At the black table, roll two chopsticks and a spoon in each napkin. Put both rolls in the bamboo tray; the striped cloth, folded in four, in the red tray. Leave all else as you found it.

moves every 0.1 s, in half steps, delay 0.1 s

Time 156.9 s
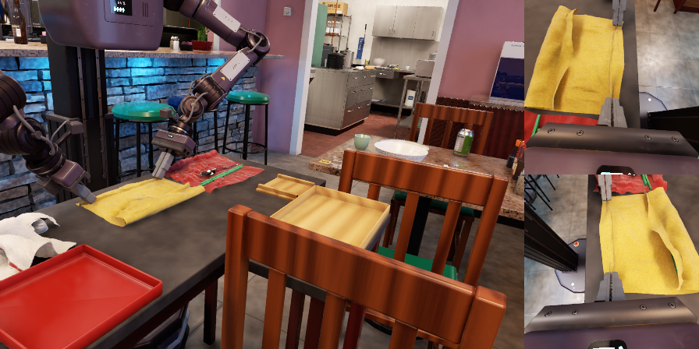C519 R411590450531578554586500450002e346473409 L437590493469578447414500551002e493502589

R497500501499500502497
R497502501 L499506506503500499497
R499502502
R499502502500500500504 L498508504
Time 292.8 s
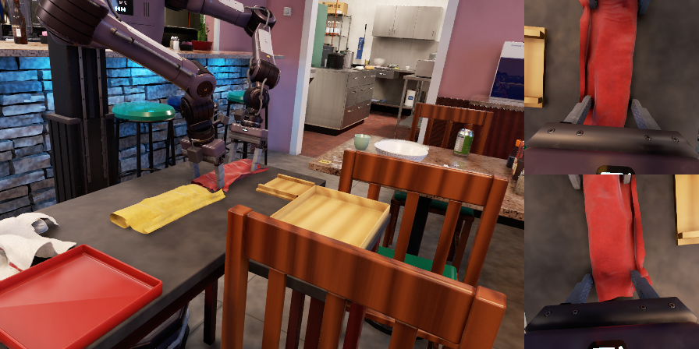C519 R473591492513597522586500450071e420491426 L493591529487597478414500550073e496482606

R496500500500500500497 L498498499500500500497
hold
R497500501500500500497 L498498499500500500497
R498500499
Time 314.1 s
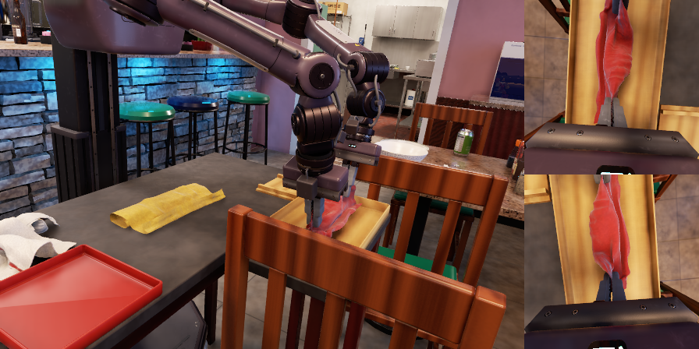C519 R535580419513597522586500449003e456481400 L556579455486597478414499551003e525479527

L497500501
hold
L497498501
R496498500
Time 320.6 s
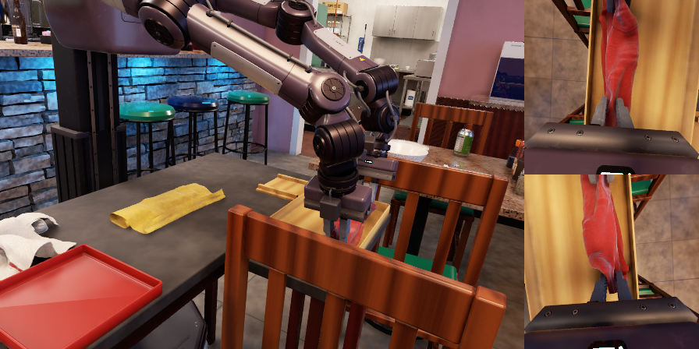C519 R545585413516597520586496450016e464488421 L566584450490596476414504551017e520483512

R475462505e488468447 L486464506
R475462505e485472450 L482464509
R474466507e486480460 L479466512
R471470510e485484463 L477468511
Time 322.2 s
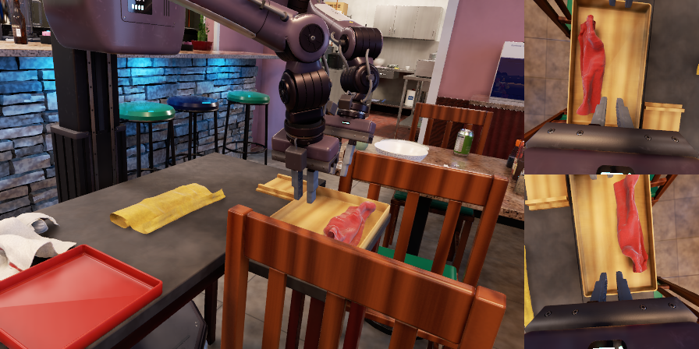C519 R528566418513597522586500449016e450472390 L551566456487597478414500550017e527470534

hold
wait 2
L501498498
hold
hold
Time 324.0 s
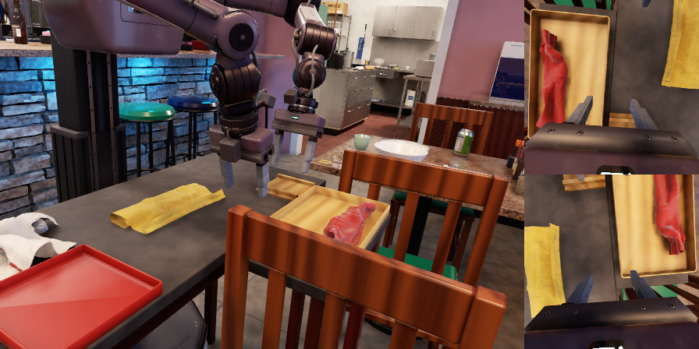C519 R498566422513597522586500450068e429471374 L521566461487597478414500550068e527472546

R421500510 L422500513
R422502508 L422502513
R422506508 L421506515
R421510506 L423510516
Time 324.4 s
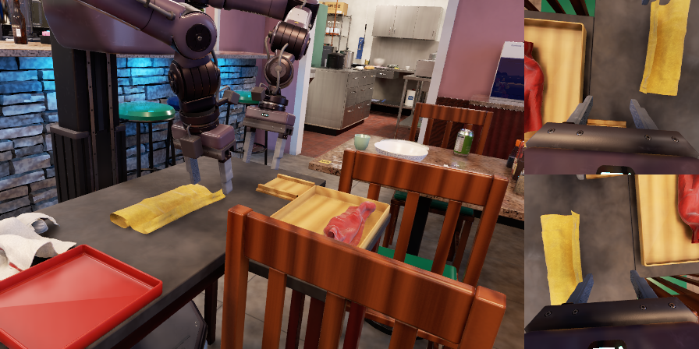C519 R481566425513596523586500450068e417472369 L504566464487597478414500550068e526474548

R422512504 L425510516
R422512504 L423512516
R422512504 L424512514e501514485
R424512505 L425512516e500516482
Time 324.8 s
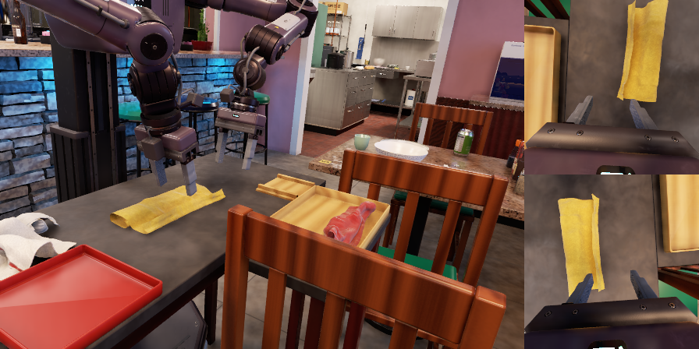C519 R463569426513596523586500450068e403473367 L487569467487597478414500550068e526478547

R424512505 L427512517e498522481
R427518508 L429520518e497526479
R432524511 L435526519
R445532517 L445532522
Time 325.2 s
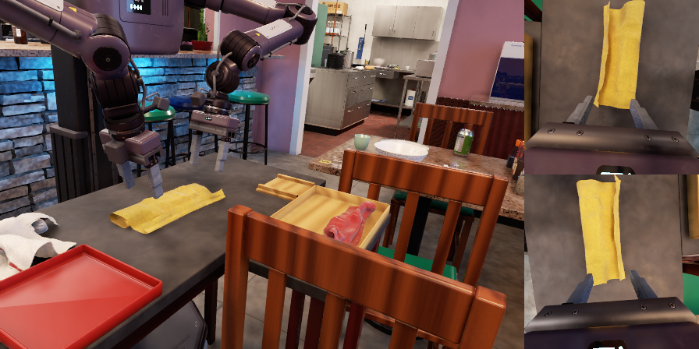C519 R447573427513596523586500450068e389473366 L471573471487597478414500550068e525483542

R459536520 L458534522
R475526514e500504500 L474526516
R488512507 L488512510
R496504504 L496504504
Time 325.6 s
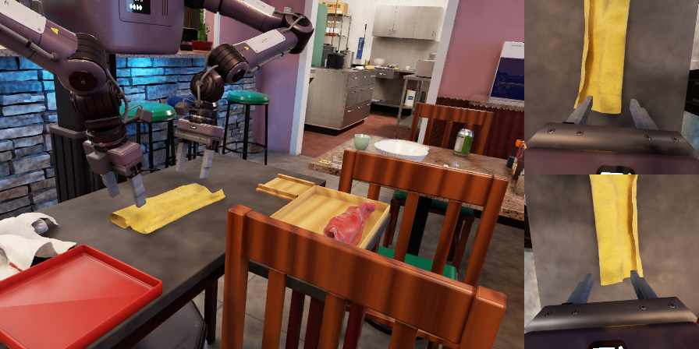C519 R439579430513596523586500450068e384475367 L463579474487597478414500550068e523489541

hold
hold
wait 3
R501500503 L501500503
L503500504
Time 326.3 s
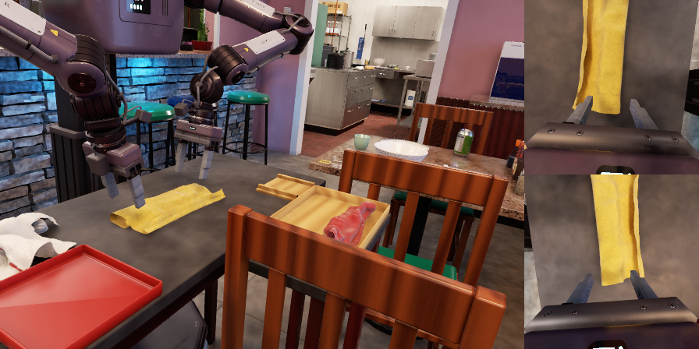C519 R439579430513596523586500450068e384475367 L463580474487597478414500550068e523490541

R500498504
hold
hold
R500502500 L499500502
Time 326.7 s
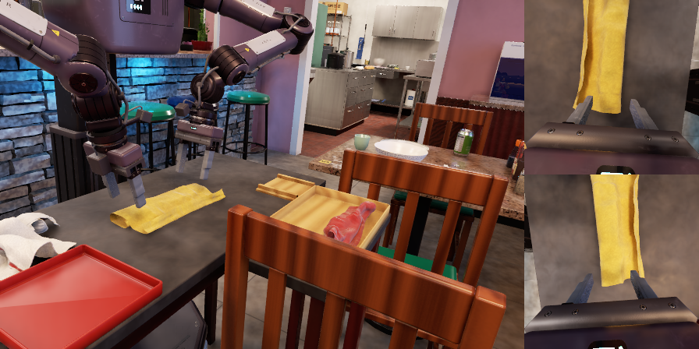C519 R439579430513596523586500450068e384475367 L464580475487597478414500550068e523490541

R500504500 L499504502
R497510501 L501510503
R496516500 L504516502
R496522498 L504522502
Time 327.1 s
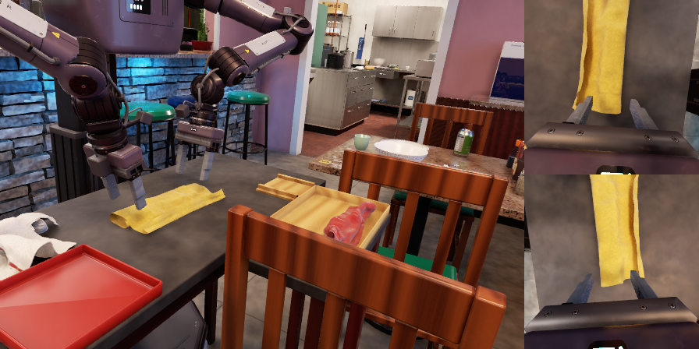C519 R439581430513596523586500450068e385476367 L464581475487597478414500550068e523490542

R497524496497500501500 L503524504
R498524499 L503524504
R499524502 L503524504
R499522502 L501522503
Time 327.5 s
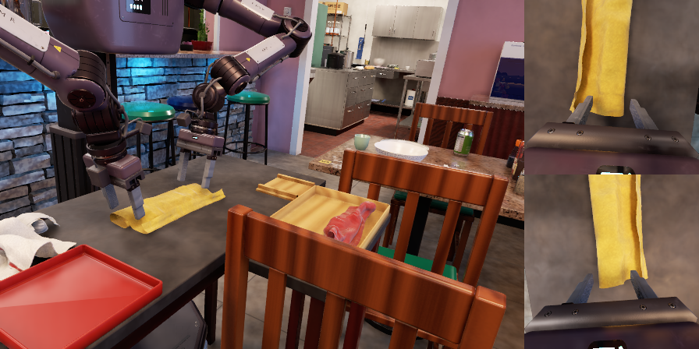C519 R439586429513597522586500450068e387478367 L465586475487597478414500550068e522492542

R499518502 L496518503
R497512501 L497512501
L500506500
R499502502
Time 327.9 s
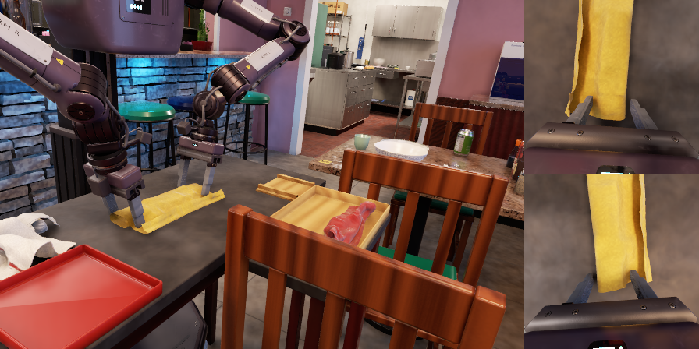C519 R439590429513597522586500450068e388480368 L465590475487597478414500550068e521494542

hold
hold
hold
hold
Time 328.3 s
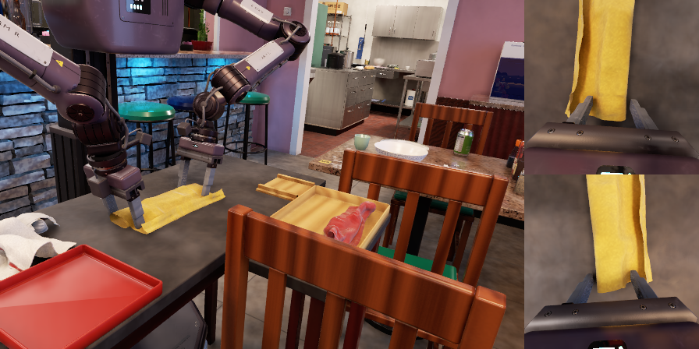C519 R439591429513597522586500450068e388480368 L465591475487597478414500550068e521494542

R499498502500500500497 L499498502499500502497
hold
hold
R499500502500500500497
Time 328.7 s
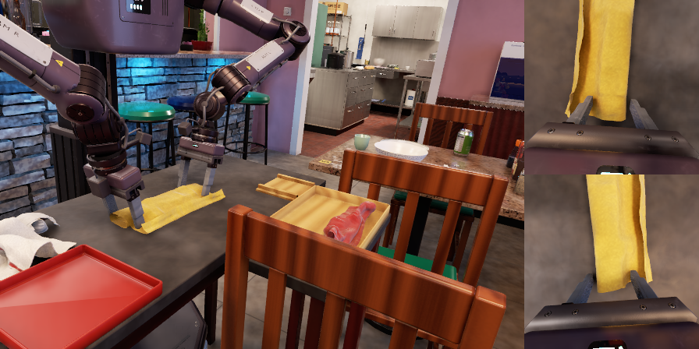C519 R439591429513597522586500450065e388480368 L465591475486596477414500550067e521494543

L499500502500500500497
R499500502500500500497
L499500502500500500497
R499498502500500500497
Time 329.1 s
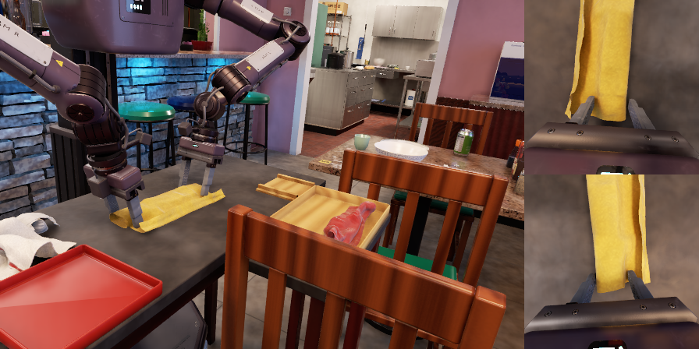C519 R439591429513597522586500450059e388480368 L465591475486596478414499550062e521494543

L498500504498500499497
R499500502500500500497
L499498502500500500497
R498500504500500500497
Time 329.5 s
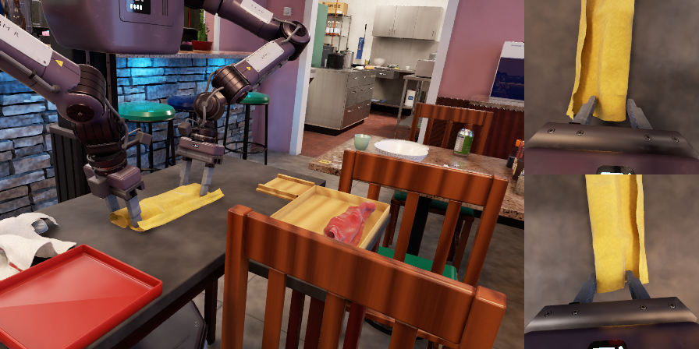C519 R439591429513597522586500450053e388480368 L465591475487596477414500550056e521494543

L499500502500500500497
R499498502500500500497 L499500502
L499500502500500500497
R499500502500500500497 L499498502
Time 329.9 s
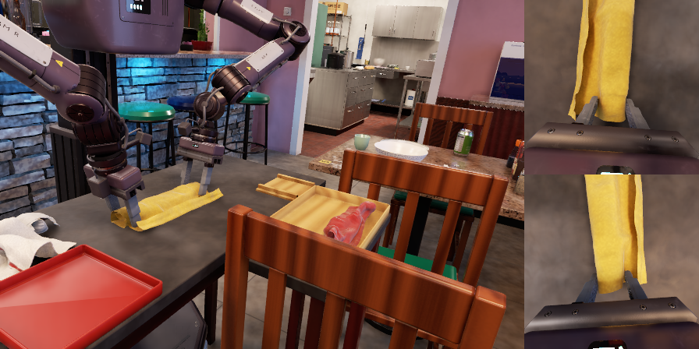C519 R439591429513597522586500450047e388480368 L465591475486596477414500550050e521494543

L499498502500500500497
R499500502500500500497
L499500502500500500497
R499498502500500500497
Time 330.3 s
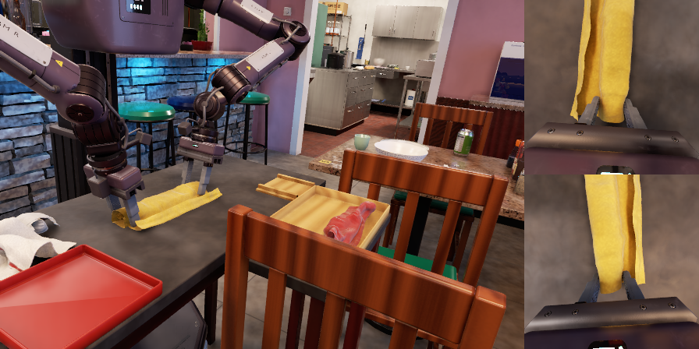C519 R439591429513597522586500450041e388480368 L465591475486596477414500550044e521494543

L499500502500500500497
R499500502500500500497
L499498502500500500497
R499500502500500500497
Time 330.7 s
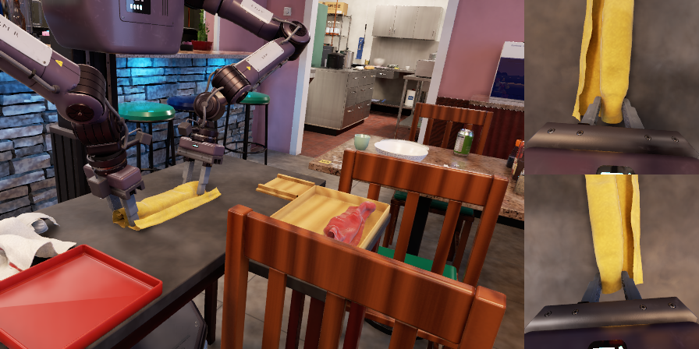C519 R439591429513597522586500450035e388480368 L465591475486596478414499550038e521494543

L499500502498500499497
R499500502500500500497
L498500504500500500497
R499500502500500500497 L499498502
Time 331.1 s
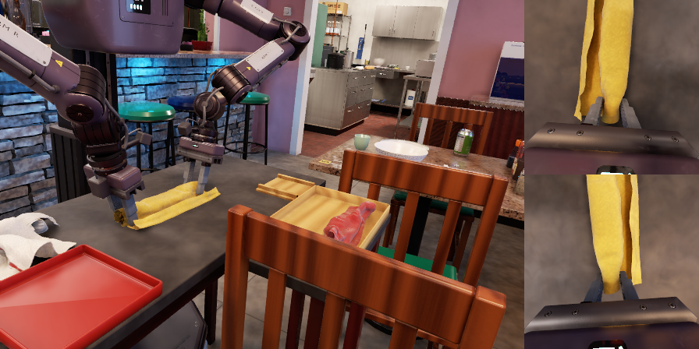C519 R439591429513597522586500450029e388480368 L465591475487596477414500550032e521494543

L499498502500500500497
hold
hold
hold
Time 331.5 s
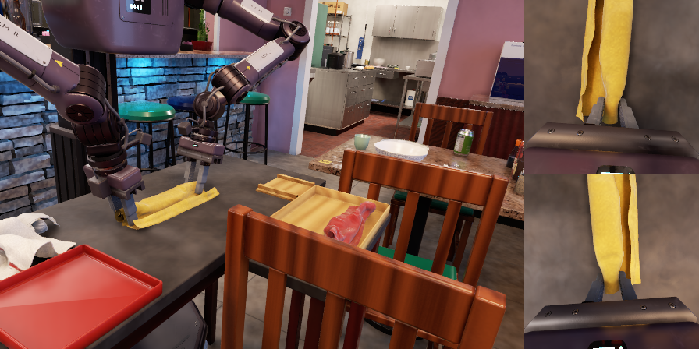C519 R439591429513597522586500450026e388480368 L465590475487596477414500550026e521494543

hold
hold
hold
hold
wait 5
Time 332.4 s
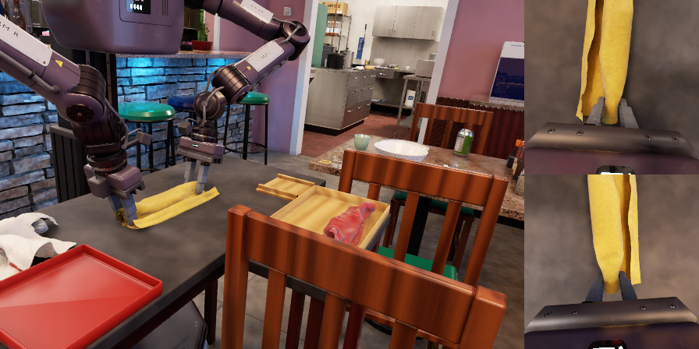C519 R439591429513597522586500450026e388480368 L465590475487596477414500550026e521494543

hold
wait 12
R497498501
hold
R499494502 L499496502
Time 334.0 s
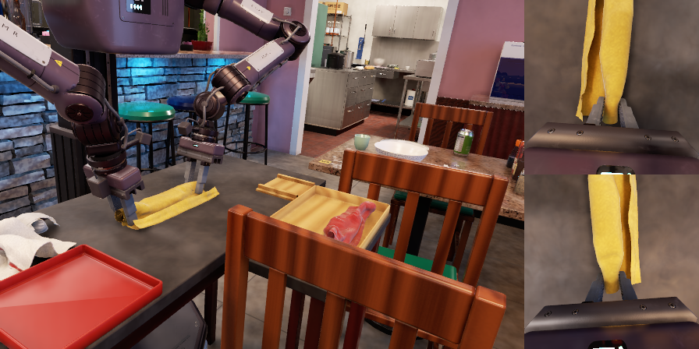C519 R439591429513597522586500450026e388480368 L465591475486596477414500550026e521494543

R498490504 L499492502
R498488504498500499503 L501490503501500498500
R499486502 L501490503
R501486503 L500490500
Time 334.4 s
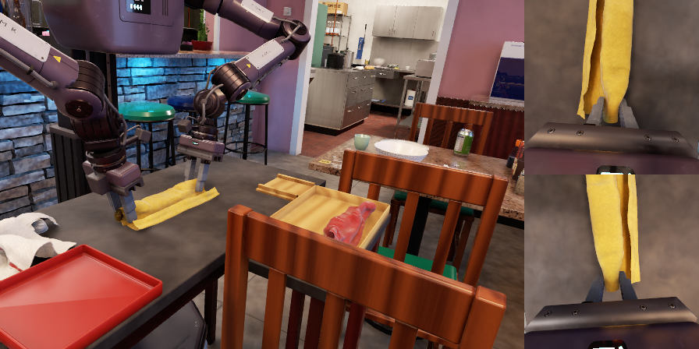C519 R439589429513597522586500450026e387479368 L465589475487597478414500550026e521493543

R499488502 L499492502
R499494502500500500503
R499496502500500500497 L499498502
L499498502
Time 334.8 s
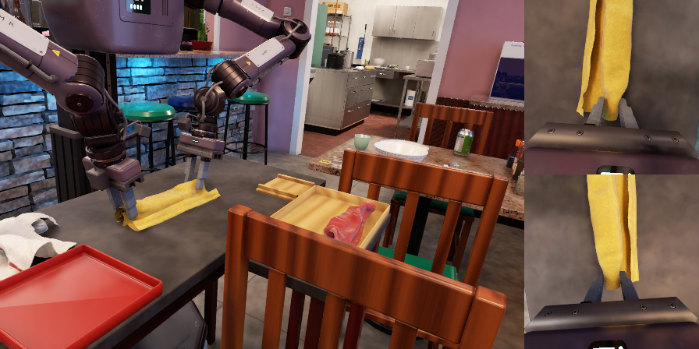C519 R439587429513597522586499450029e386478368 L465588475487597478414500550026e522493543

hold
hold
hold
hold
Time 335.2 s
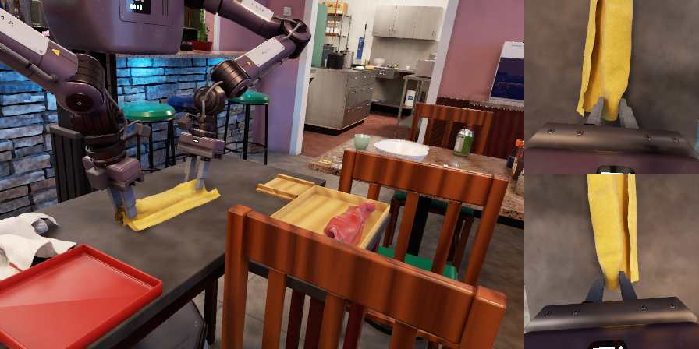C519 R439587429513597522586500450026e386478368 L465588475487597478414500550026e522493543

R498500504500500500497 L499500502500502500497
hold
R499500502500500500497 L499498502500500500500
hold
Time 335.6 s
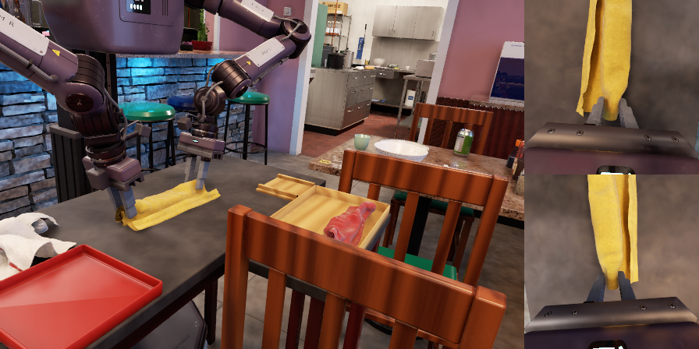C519 R439587429513597522586500450020e386478368 L465588475487597478414500551026e522493543

R499498502500500500497
hold
R499498502500500500497
L499500502500500500497
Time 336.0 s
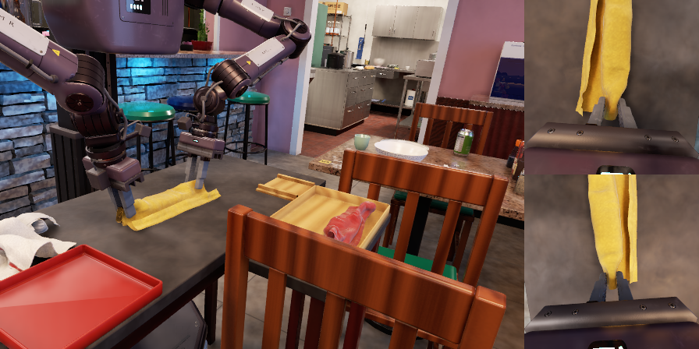C519 R439587429513597522586500450014e386478368 L465587475487597478414500551023e522493543

R499500502500500500497
L499500502500500500497
R499498502500500500497
L498498504500500500497
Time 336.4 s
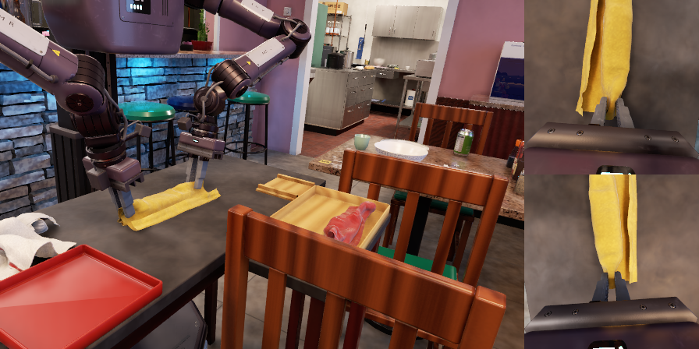C519 R439587429513597522586500450008e386478368 L465588475487597478414500551017e522493542

R499498502500500500497
L499500502500500500497
R499500502
L499500502500500500497
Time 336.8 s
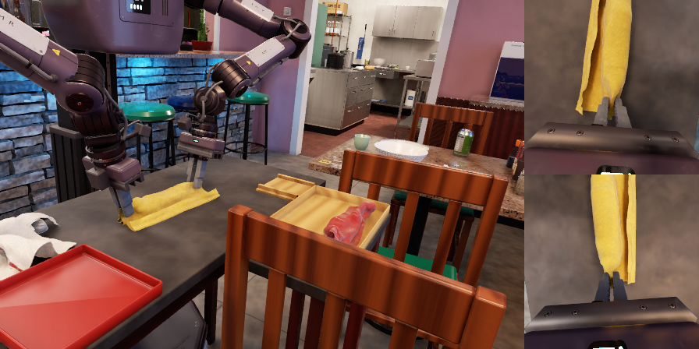C519 R439587429513597523586500450006e386478368 L465588475487597478414500551011e522493542

hold
R499498502498500499507 L499498502498500499497
hold
hold
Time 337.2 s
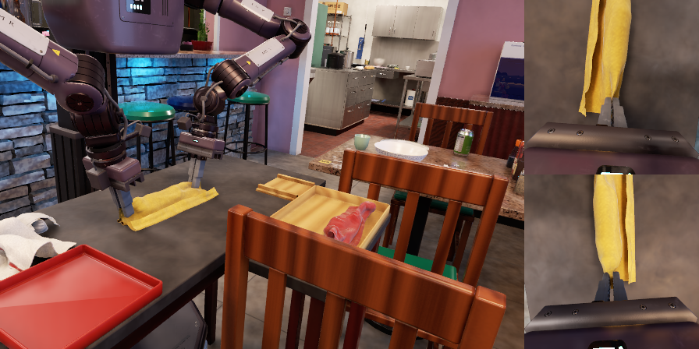C519 R439587429513597522586500450006e386478368 L465587475487597478414500551002e522493543

R499500502500500500507
hold
L499500502
hold
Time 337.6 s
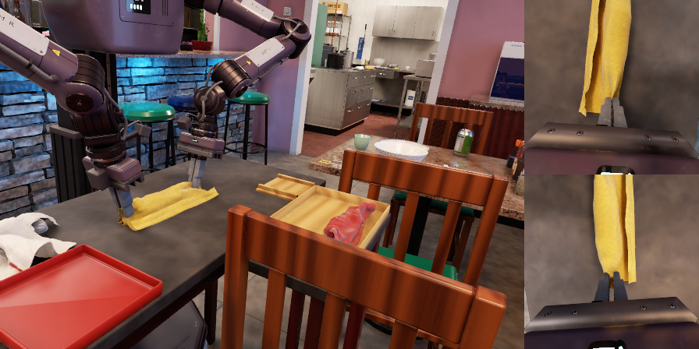C519 R439587429513597522586500450007e386478368 L465587475487597478414500551002e522493543

hold
R498498504500500500510
R498498504500500500507
hold
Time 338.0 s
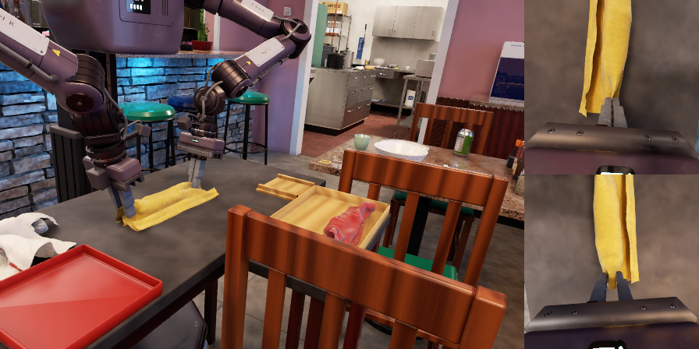C519 R439587430513597522586500450017e386478368 L465587475487597478414500551002e522493543

hold
hold
hold
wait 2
R498500499
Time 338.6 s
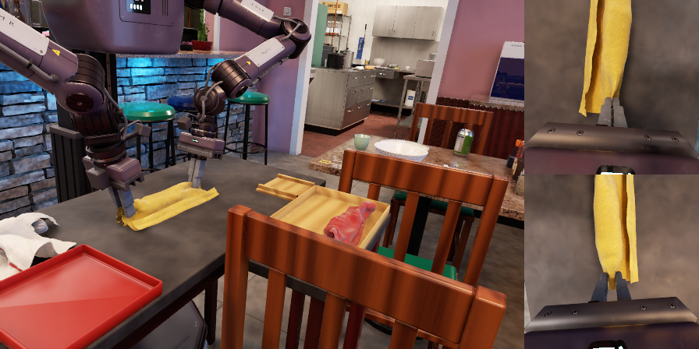C519 R439587430513597522586500450014e386478368 L465587475487597478414500551002e522493543

hold
R496500498
R497500496
hold
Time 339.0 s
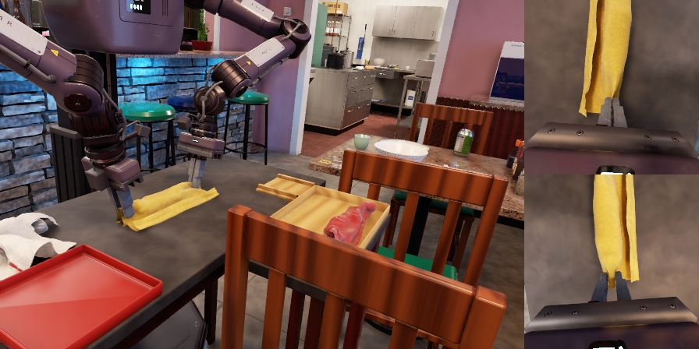C519 R438587429513597522586500450014e385478368 L465587475487597478414500551002e522493543

R498500499
hold
hold
hold
R499498502500500500497
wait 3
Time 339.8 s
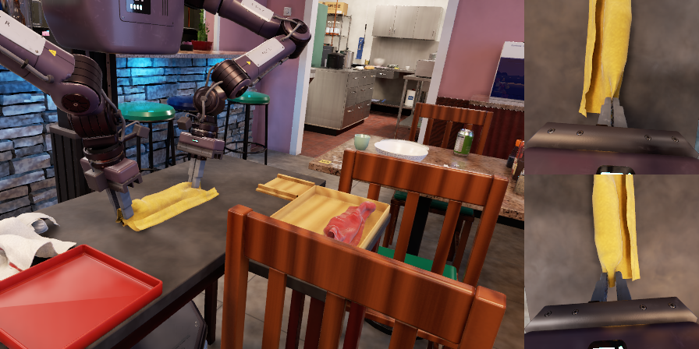C519 R438587428513597522586500450014e385478368 L465587475487597478414500551002e522493543

R499500502500500500497
R499500502500500500497
hold
R499498502500500500497
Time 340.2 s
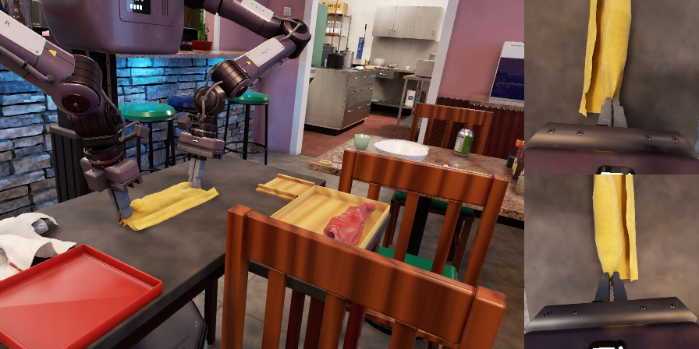C519 R438587428513597522586500450006e385478368 L465587475487597478414500551002e522493543

hold
hold
hold
hold
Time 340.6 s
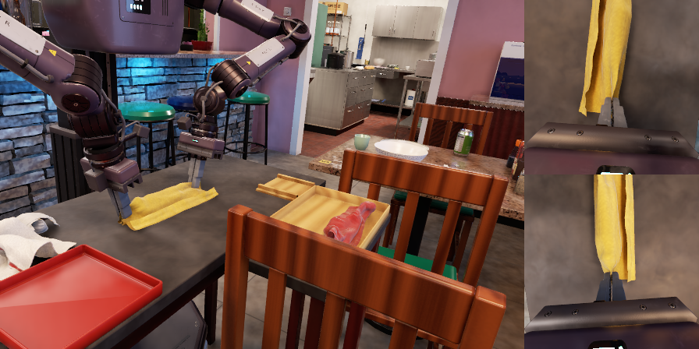C519 R438587428513597523586500450002e385478368 L465587475487597478414500551002e522493543

R499500502500500500507
hold
hold
hold
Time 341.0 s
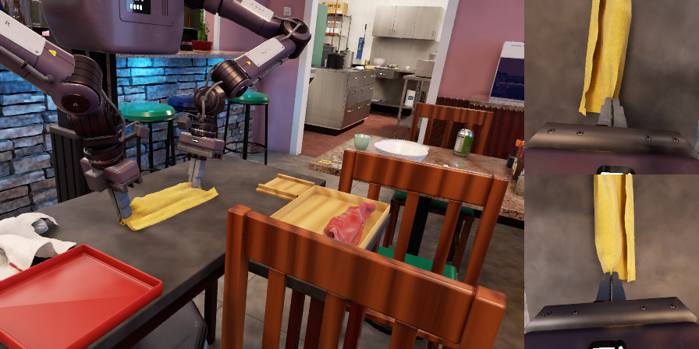C519 R438587428513597523586500450003e385478368 L465587475487597478414500551002e522493543

hold
hold
R499498502499500502504
hold
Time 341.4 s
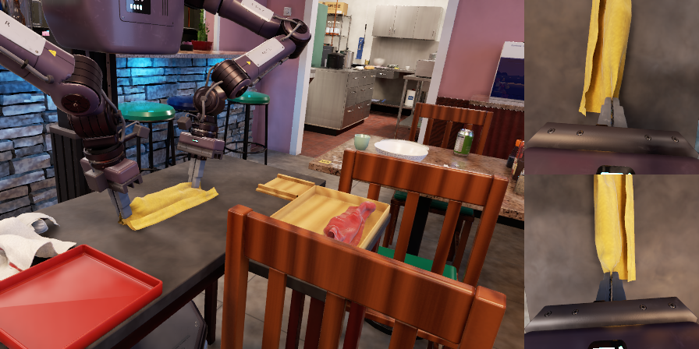C519 R438587428513597523586500450003e385478368 L465587475487597478414500551002e522493543

hold
hold
hold
R499498502 L499498502
